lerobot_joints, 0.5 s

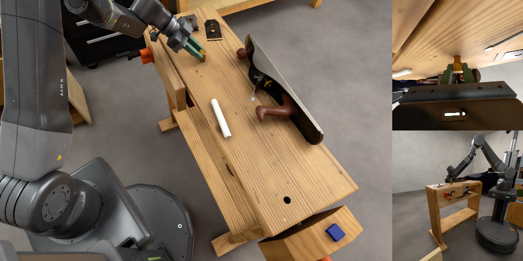R joints 53 56 79 -58 58 124, 260 -598 877, -54 -47 -69, 66 -75 0, 25. Torso joints 421. Camera -224 -199 1456, 37 -29 -88, -63 -78 -1
{"j1.pos": 53.5, "j2.pos": 55.7, "j3.pos": 79.3, "j4.pos": -58.0, "j5.pos": 57.8, "j6.pos": 123.5, "grip.pos": 22, "t1.pos": 420.8}

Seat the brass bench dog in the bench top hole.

{"j1.pos": 53.6, "j2.pos": 57.8, "j3.pos": 79.7, "j4.pos": -59.5, "j5.pos": 56.5, "j6.pos": 126.0, "grip.pos": 0, "t1.pos": 420.9}
